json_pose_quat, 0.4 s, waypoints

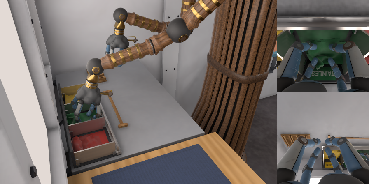R 550 -275 170, 18 1 -98, 69 71 13, 30, tips 0 -25 179, 25 0 179, 0 25 179, -25 0 179. L 807 4 37, 32 0 -95, -67 71 -23, 62, tips 0 41 179, 41 0 179, 0 -40 179, -41 0 179. Base. Camera 867 998 794, -29 -79 -54, -94 35 -2
{"right": {"position": [0.550, -0.275, 0.170], "rotation": [0.081, 0.378, 0.922, 0.038], "gripper": 0.030, "thumb": [0.000, -0.025, 0.179], "index": [0.025, 0.000, 0.179], "middle": [0.000, 0.025, 0.179], "ring": [-0.025, 0.000, 0.179]}, "left": {"position": [0.807, 0.004, 0.037], "rotation": [0.151, -0.377, 0.912, -0.063], "gripper": 0.062, "thumb": [0.000, 0.041, 0.179], "index": [0.041, 0.000, 0.179], "middle": [0.000, -0.040, 0.179], "ring": [-0.041, 0.000, 0.179]}, "base": [0.000, 0.000, 0.000]}

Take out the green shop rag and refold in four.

{"right": {"rotation": [0.081, 0.377, 0.922, 0.038], "ring": [-0.025, -0.001, 0.179]}, "left": {"position": [0.806, 0.004, 0.029], "rotation": [0.151, -0.377, 0.912, -0.064], "gripper": 0.051, "thumb": [0.000, 0.035, 0.179], "index": [0.034, 0.000, 0.179], "middle": [0.000, -0.034, 0.179], "ring": [-0.034, 0.000, 0.179]}}
